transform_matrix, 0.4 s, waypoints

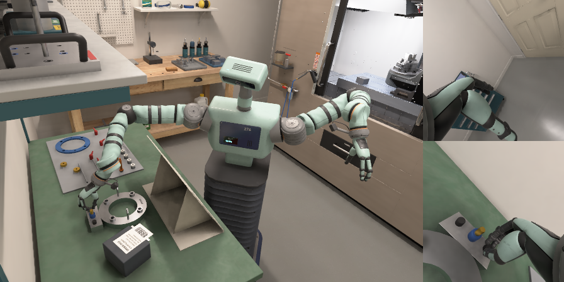R 539 -518 44, 0 0 -100, 69 -72 0, 7, tips 13 29 104, 20 47 105, 5 49 105. L 329 448 304, 0 0 -100, -91 -42 0, 81, tips 13 10 103, 18 -89 104, 3 -90 105. Base. Camera 1272 133 882, -84 -19 -50, -25 97 5
right matrix: 0.723 0.691 0.000 0.539 0.691 -0.723 -0.001 -0.518 -0.001 0.000 -1.000 0.044; gripper: 0.007; thumb: 0.013 0.029 0.104; index: 0.020 0.047 0.105; middle: 0.005 0.049 0.105
left matrix: 0.422 -0.907 0.000 0.329 -0.907 -0.422 0.003 0.448 -0.003 -0.001 -1.000 0.304; gripper: 0.081; thumb: 0.013 0.010 0.103; index: 0.018 -0.089 0.104; middle: 0.003 -0.090 0.105
base: 0.000 0.000 0.000

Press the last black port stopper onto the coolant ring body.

right matrix: 0.722 0.691 0.000 0.539 0.691 -0.722 -0.001 -0.517 -0.001 0.000 -1.000 0.037; gripper: 0.000; thumb: 0.016 0.053 0.094; index: 0.017 0.032 0.098; middle: 0.005 0.038 0.099
left matrix: 0.422 -0.907 0.000 0.329 -0.907 -0.422 0.002 0.449 -0.002 -0.001 -1.000 0.304
